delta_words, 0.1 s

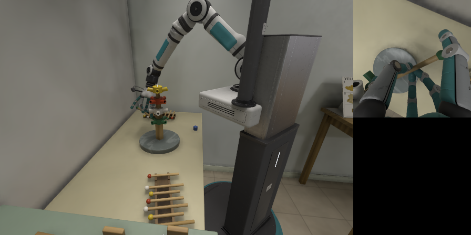R -201 402 993, -25 94 -23, 56 33 76, 6, tips 0 -11 146, 89 -29 145, 6 9 146, -6 9 146, -89 -29 145. Base. Camera 576, 0 41 91, 100 0 0

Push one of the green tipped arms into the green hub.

R away 1 tipaway 0 open 1t500517489i501500500m494486491r506486491l500500500 B500500500
